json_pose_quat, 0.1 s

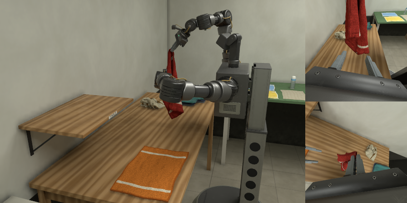R 453 -58 555, 64 -13 -76, 38 -80 45, 4. L 447 111 321, 14 -88 -46, -97 -1 -26, 58. Base. Camera -24 1668 765, 32 -89 -31, -94 -34 -2
{"right": {"position": [0.453, -0.058, 0.555], "rotation": [0.161, 0.899, 0.269, 0.305], "gripper": 0.004}, "left": {"position": [0.447, 0.111, 0.321], "rotation": [0.278, 0.559, -0.644, 0.441], "gripper": 0.058}, "base": [0.000, 0.000, 0.000]}

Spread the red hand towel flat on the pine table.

{"right": {"position": [0.454, -0.058, 0.542], "gripper": 0.002}}
